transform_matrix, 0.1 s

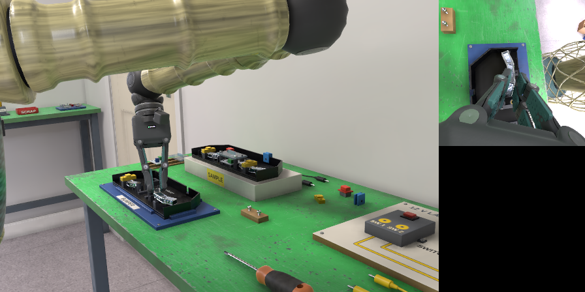R 485 -2 61, -15 -39 -91, -94 35 0, 14. Camera 107 -867 350, 52 83 -22, 84 -54 -4
matrix: -0.320 -0.936 -0.147 0.485 -0.850 0.352 -0.392 -0.002 0.419 -0.001 -0.908 0.061; gripper: 0.014

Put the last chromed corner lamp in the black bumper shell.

matrix: -0.321 -0.936 -0.145 0.485 -0.851 0.352 -0.390 -0.001 0.416 -0.002 -0.909 0.057; gripper: 0.009
